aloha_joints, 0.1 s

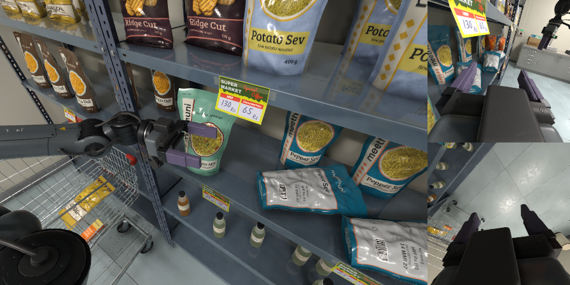R joints 170 12 -137 112 -38 64 -172, 383 -85 289, 0 0 -100, 0 -100 0, 94. L joints 65 134 -85 133 25 45 95, 336 395 276, 69 -72 0, -72 -69 0, 94. Torso joints 353. Base. Head 63 40. Camera 198 76 578, 34 68 -64, 89 -45 0
[1.130, 2.336, -1.475, 2.323, 0.444, 0.787, 1.663, 1.00, 2.959, 0.205, -2.386, 1.949, -0.659, 1.113, -3.009, 1.00, 0.353, 0.000, 0.000, 0.000, 1.103, 0.699]

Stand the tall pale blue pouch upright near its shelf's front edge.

[1.099, 2.227, -1.392, 2.361, 0.397, 0.731, 1.644, 1.00, 2.959, 0.206, -2.386, 1.949, -0.659, 1.113, -3.009, 1.00, 0.353, 0.000, 0.000, 0.000, 1.101, 0.700]
